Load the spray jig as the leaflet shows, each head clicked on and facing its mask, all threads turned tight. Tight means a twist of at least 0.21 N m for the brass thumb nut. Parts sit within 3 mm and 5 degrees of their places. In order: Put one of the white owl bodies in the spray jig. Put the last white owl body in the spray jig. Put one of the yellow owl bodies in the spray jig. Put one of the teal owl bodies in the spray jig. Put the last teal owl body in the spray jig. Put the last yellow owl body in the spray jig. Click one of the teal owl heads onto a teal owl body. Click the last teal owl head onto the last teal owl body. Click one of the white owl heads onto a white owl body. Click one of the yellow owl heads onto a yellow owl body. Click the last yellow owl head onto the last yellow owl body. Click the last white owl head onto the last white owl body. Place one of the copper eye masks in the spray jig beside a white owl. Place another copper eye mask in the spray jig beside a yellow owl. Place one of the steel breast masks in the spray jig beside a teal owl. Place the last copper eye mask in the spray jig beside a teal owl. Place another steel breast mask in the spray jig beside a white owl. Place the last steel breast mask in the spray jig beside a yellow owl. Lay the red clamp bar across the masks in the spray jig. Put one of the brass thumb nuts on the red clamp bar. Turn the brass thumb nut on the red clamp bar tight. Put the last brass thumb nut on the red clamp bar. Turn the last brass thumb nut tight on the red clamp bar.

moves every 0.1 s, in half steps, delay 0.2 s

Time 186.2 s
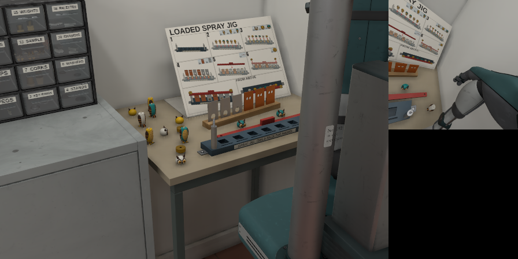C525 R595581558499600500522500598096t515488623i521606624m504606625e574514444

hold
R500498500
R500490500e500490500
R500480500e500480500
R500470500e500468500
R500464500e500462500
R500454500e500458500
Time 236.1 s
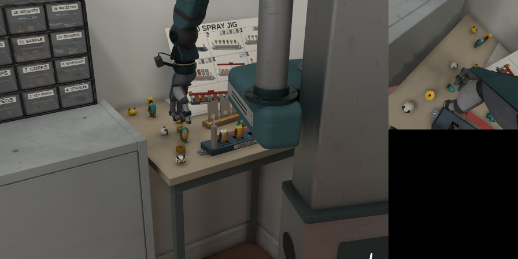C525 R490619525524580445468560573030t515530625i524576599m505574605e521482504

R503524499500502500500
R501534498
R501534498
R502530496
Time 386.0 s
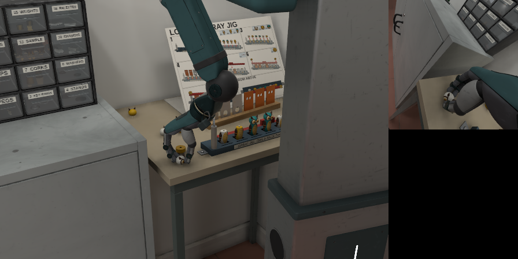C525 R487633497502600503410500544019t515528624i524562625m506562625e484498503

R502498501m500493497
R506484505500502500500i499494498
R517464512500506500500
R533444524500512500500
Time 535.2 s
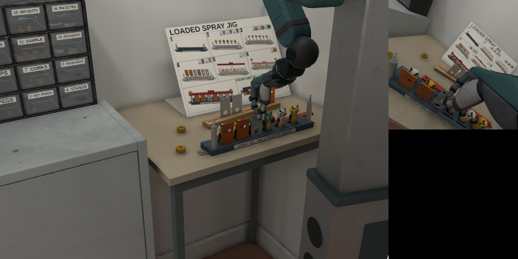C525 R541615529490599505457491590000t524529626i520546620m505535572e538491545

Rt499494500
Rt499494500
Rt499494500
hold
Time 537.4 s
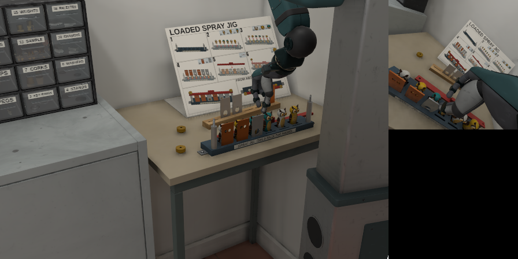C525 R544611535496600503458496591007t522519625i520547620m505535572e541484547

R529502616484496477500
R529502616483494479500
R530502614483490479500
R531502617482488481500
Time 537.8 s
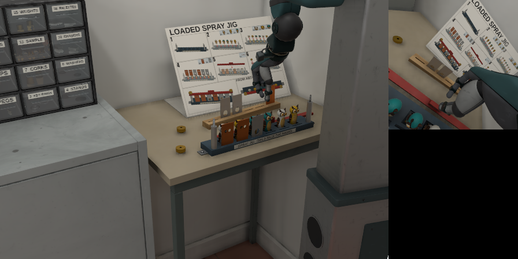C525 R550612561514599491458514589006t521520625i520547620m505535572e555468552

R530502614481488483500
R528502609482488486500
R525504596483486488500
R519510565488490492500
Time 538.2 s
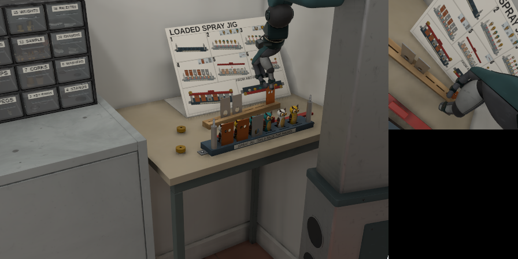C525 R556612584527594480453531583006t521520625i520547620m505535572e563467554

R512514538494494495500
R504512515
hold
R501500498500500500500
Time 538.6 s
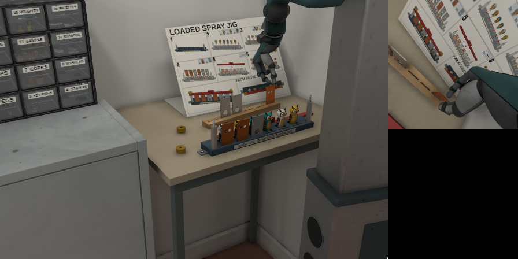C525 R559614594532592476450538578006t521520625i520547620m505535572e566472555

R501500498
hold
R500502500
R500512500
R501522498500502500500
R502524496
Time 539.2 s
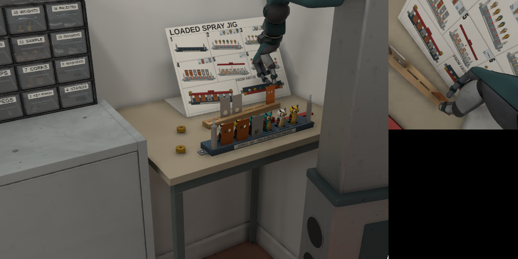C525 R559615594532592476450538578006t521520625i520547620m505535572e566473555

R501520498
R501512498
hold
R500500500
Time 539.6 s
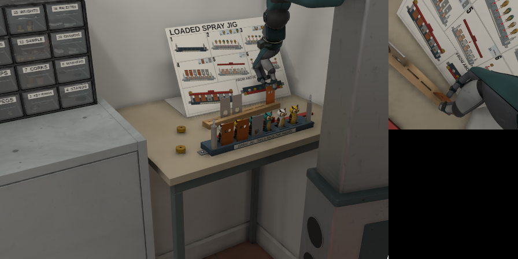C525 R559619593532592475450538578006t521520625i520547620m505535572e566477556

hold
Rt499506500i500496498
Rt497502501
Rt497502501
Rt499502501
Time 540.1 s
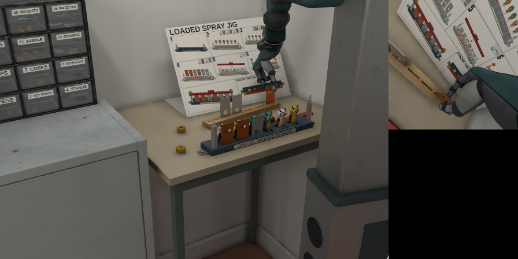C525 R559619593531592475450538578002t520523625i521544619m505535572e566477556

Rt500504501
Rt500505500
Rt501506500
Rt501507499
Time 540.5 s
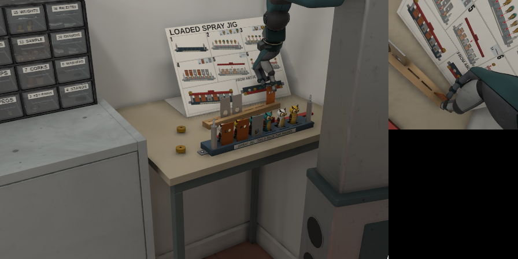C525 R559619593531592475450538578000t519525626i521543618m505535572e566477556

Rt501507499
Rt501507499
hold
Rt501506499
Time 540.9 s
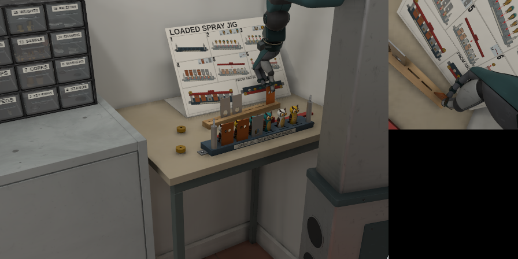C525 R559619593531592475450538578000t520531626i521544618m505535572e566477556

Rt502507499
R500498500t502508499i499498499
R500490500t502508498i499498498
R500478500
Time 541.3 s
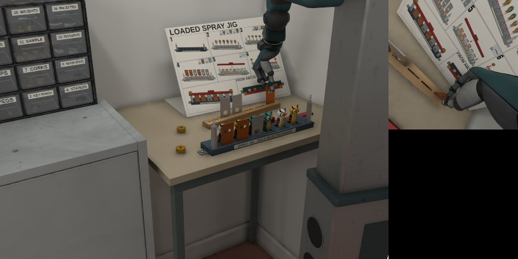C525 R559619593531592475450538578000t520533626i521545619m505535572e566477556

R499472502
R499474502
R499484502
R500494500
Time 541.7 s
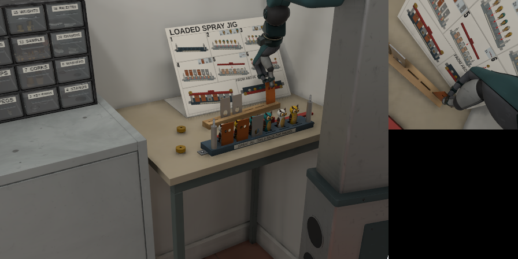C525 R559614594531592475450538578000t521534625i520546619m505535572e566472555

hold
hold
R500490491500502500500
R497478477
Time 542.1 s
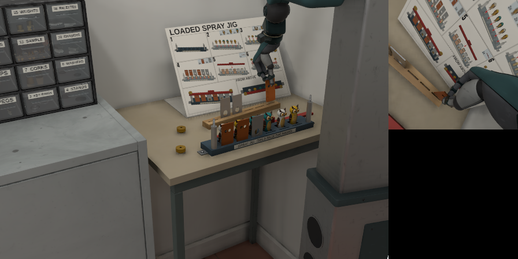C525 R559614594531592475450538578000t521534625i520546619m505535572e566472555

R493472451501504503500
R493474427503508503500
R493474412502508505500
R491472406500506504500
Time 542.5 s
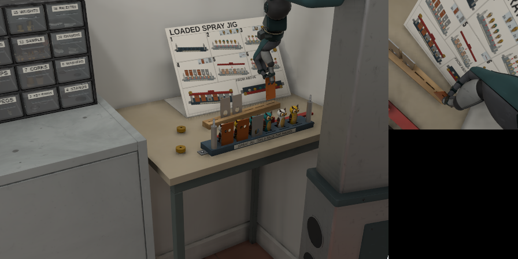C525 R558609584529593476452536580000t521534625i520546619m505535572e564464554

R491470406500506504500
R491470406500506504500
R490472408500506504500
R489472407500504504500
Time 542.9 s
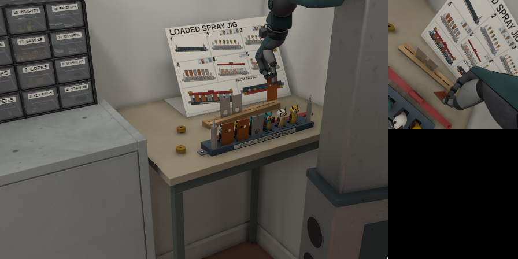C525 R556603565525594476455534583000t521534625i520546619m505535572e561455551

R489472406500504504500
R490476408500502504500
R491496417500500504500
R492522433500500504500
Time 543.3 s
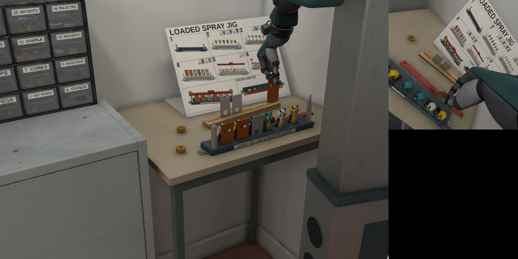C525 R554597546521595476456531584000t521534625i520546619m505535572e556451548

R493554457
R496576479
R497572492
R499552497
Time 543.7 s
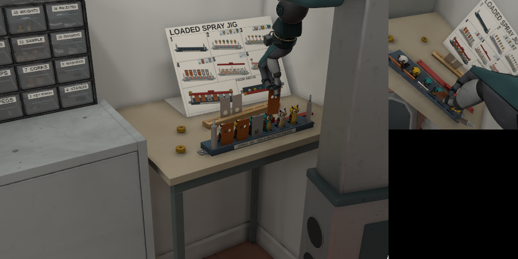C525 R553607536519595476455530584000t521534625i520546619m505535572e551463550

R498528499
R500510500
hold
hold
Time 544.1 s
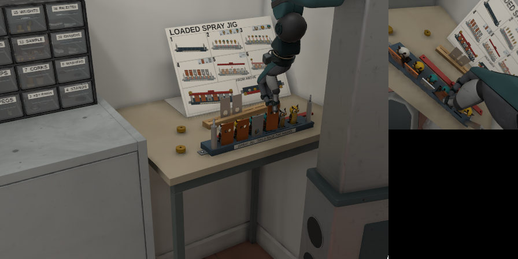C525 R553614536519595476455530584000t521534625i520546619m505535572e550470551

R493500497503484497500
R487504494507470494500
R489504495504476495500
hold
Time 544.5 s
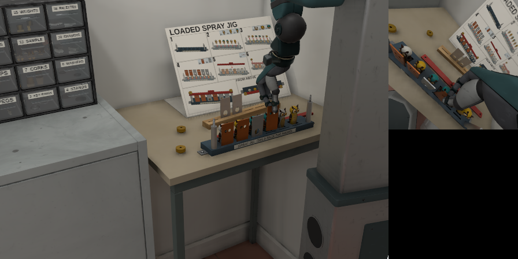C525 R552614535523595480447529580000t521534625i520546619m505535572e548471550

hold
hold
R502502501502502501500
R502504501501504503500
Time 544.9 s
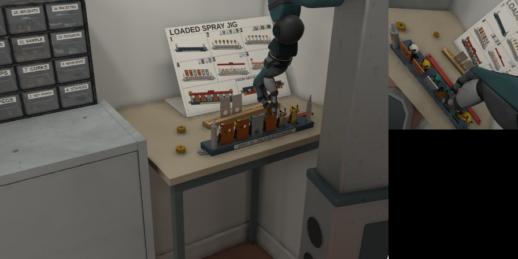C525 R552614535525595482444529578000t521534625i520546619m505535572e547472550

R502508501499504502500
R502510501
R500506500500500500500
hold
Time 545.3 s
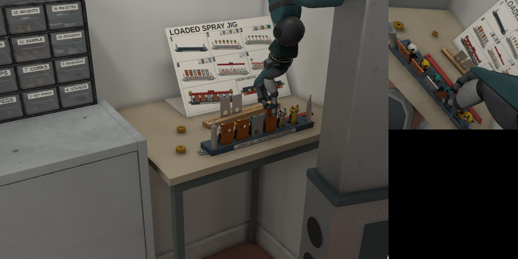C525 R552616535524595481446529579000t521534625i520546619m505535572e548473550

hold
hold
R500502500t501503500i500499500
R500504500
R499506502
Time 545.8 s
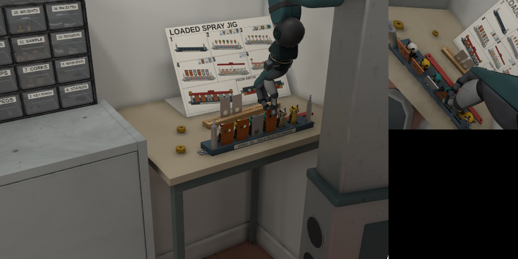C525 R552616535524595482446529579000t521534625i520546619m505535572e547474550

R498506504t501505499
hold
Rt501505499
hold
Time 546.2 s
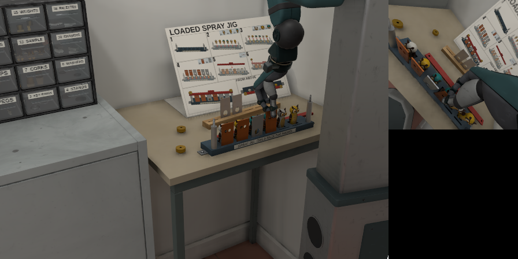C525 R551618536524595482446529579000t521534626i520547620m505535572e547475550

hold
Rt503499500i500499500
Rt504499500
hold
Rt504499499i500500499
hold
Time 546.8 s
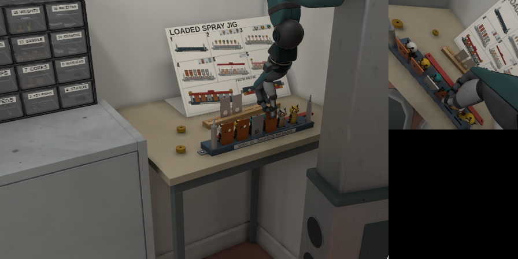C525 R551618536524595482446529579000t524533626i520547620m505535572e547475550

hold
Rt499498500
Rt498497500
Rt497498500
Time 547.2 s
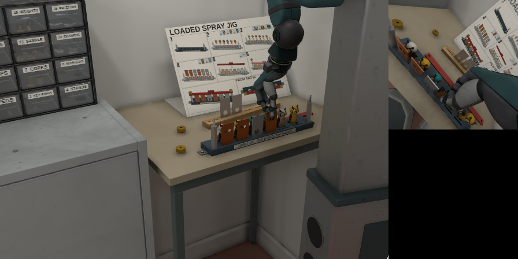C525 R551617536524595482446529579000t526532625i520547619m505535572e547475550

Rt497498500
Rt498498500
Rt498498500
Rt498495500
Rt498495500
Rt499495500
Rt499494500
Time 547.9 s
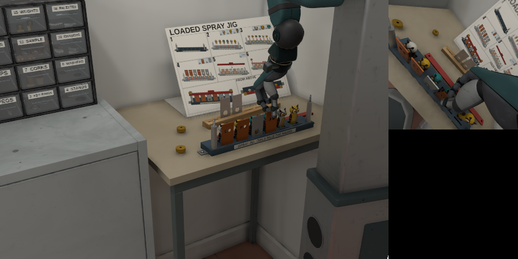C525 R551617536524595482446529579000t522527625i520547619m505535572e547475550

Rt499494500
hold
Rt500498500
hold
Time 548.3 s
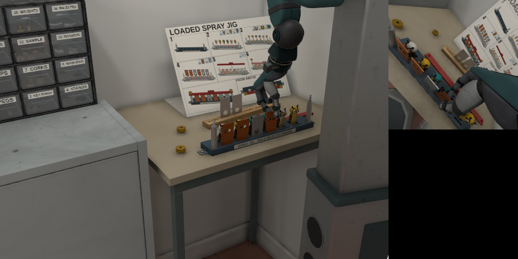C525 R551617536524595482446529579007t521520625i520547619m505535572e547475550

R501500498
R502500496
R502500495
R502500495t500501499
hold
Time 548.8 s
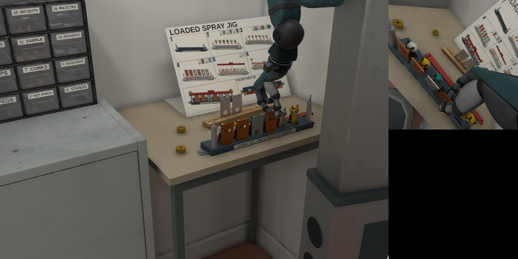C525 R552617535524595482446529579008t521519625i520547619m505535572e547475550

hold
hold
hold
R498484504
R492468508
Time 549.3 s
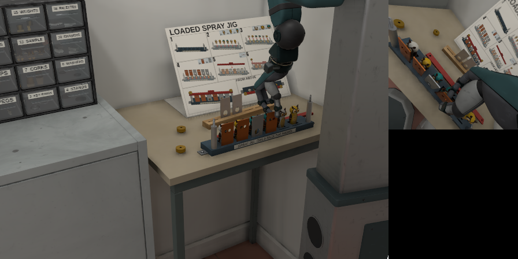C525 R552617535524595482446529579007t521520625i520547619m505535572e547475550

R475468526501498503500
R456478544
R437488562502498505500
R423494575502500505500
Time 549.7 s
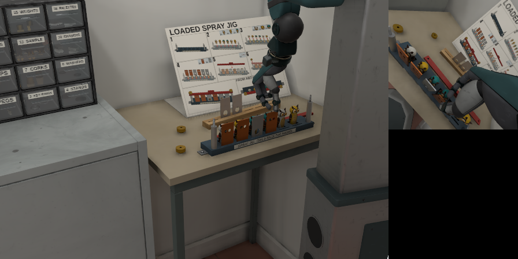C525 R549612538523596482445528579007t521520624i520547619m505535572e545468548

R419500580501502507500
R419502580501504507500
R423502575501504507500
R431504568502504505500
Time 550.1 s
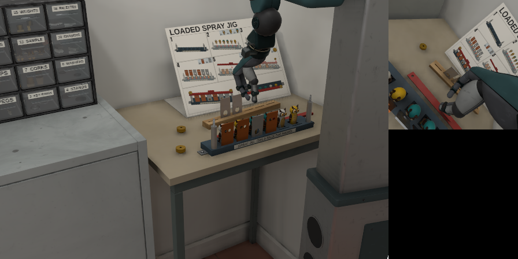C525 R535611552520597483444525579007t521520624i520547619m505535572e541465546

R451508546
R471514526501502503500
R489510510
R497504503
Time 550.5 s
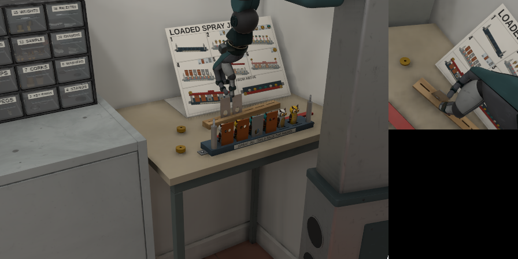C525 R521613565516597483445523580007t521520624i520547619m505535572e537467544

hold
hold
R501512498
R501524498
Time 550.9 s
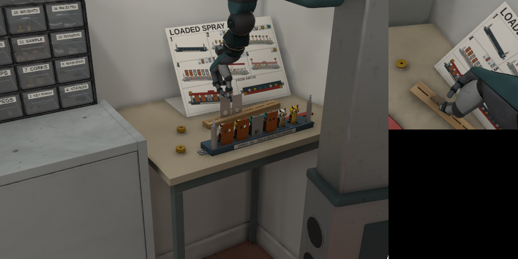C525 R520614567515597483445523581007t521520624i520547619m505535572e537469544

R502526496
R505520494
R507510490
R508504488
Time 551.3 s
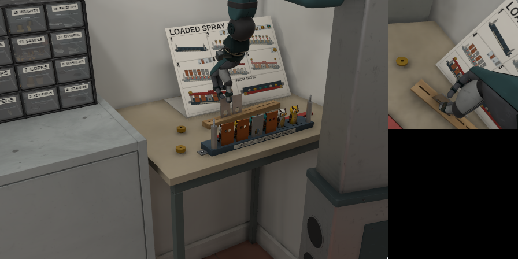C525 R520619566515597483445523581007t521520624i520547619m505535572e537473545

R506500492
hold
hold
hold
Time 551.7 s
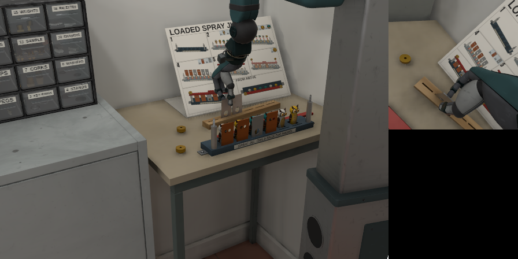C525 R521619564515597483445522581007t521520624i520547619m505535572e537474545

Rt498502501i500497499
Rt497502501
Ri500497499
Rt499503501i500498499
Rt500503501
Rt501504501
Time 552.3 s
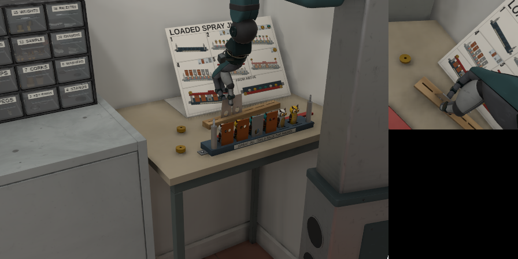C525 R521619564515597483445522581004t519521625i520545618m505535572e537473545

Rt501505500
Rt501507499
Rt501508499
Rt501507499
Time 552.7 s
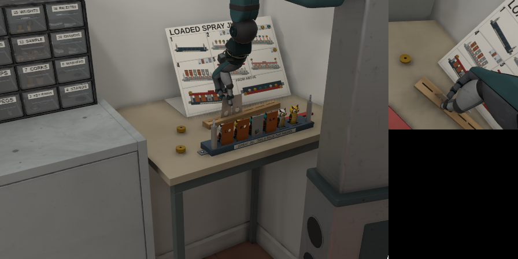C525 R521619564515597483445522581000t519526626i520544618m505535572e537473545

Rt500505500
Rt500505500i500498500
R500498500t501506499
R501490498t502508498
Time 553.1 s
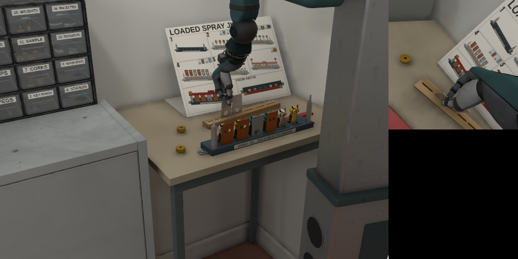C525 R521619564515597483445522581000t520531626i520544618m505535572e537473545

R501480498t502509498i500496498
R501472498t502509498
R501472498t502510498
hold
